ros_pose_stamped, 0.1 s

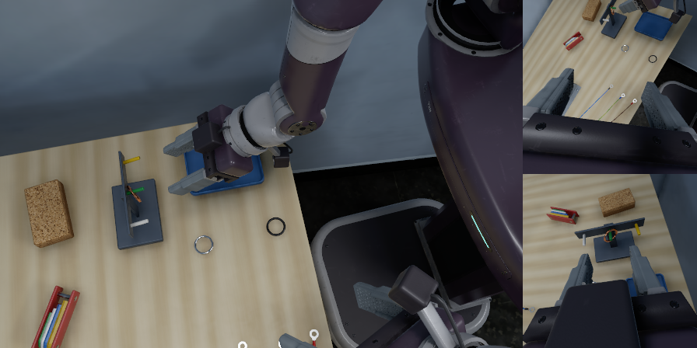R 485 -153 180, 79 -5 -61, -6 -100 0, 54. L 351 128 360, 48 -49 -73, -88 -32 -36, 94. Camera 425 156 887, -8 -36 -93, -97 25 -1
right_pose: {position: {x: 0.4847, y: -0.1532, z: 0.1805}, orientation: {x: 0.897, y: -0.028, z: 0.441, w: 0.014}}
right_gripper: {position: 0.0536}
left_pose: {position: {x: 0.3507, y: 0.1280, z: 0.3601}, orientation: {x: 0.728, y: -0.580, z: 0.363, w: 0.045}}
left_gripper: {position: 0.0940}

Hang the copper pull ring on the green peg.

right_pose: {position: {x: 0.4779, y: -0.1532, z: 0.1889}, orientation: {x: 0.907, y: -0.030, z: 0.420, w: 0.012}}
left_pose: {position: {x: 0.3508, y: 0.1280, z: 0.3602}, orientation: {x: 0.728, y: -0.580, z: 0.363, w: 0.044}}
